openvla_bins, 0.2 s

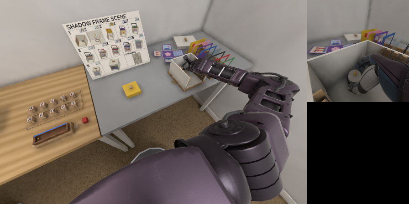R 192 -224 685, -49 15 86, 56 -70 44, 46, tips 13 10 104, 20 68 105, 5 69 105, -8 34 55, -18 34 48. Base. Camera 500, 0 -52 -85

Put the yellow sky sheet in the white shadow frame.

129 125 125 128 128 128 146 128 128 128 128 128 128 128 128 128 128 128 128 128 127 129 128 128 128
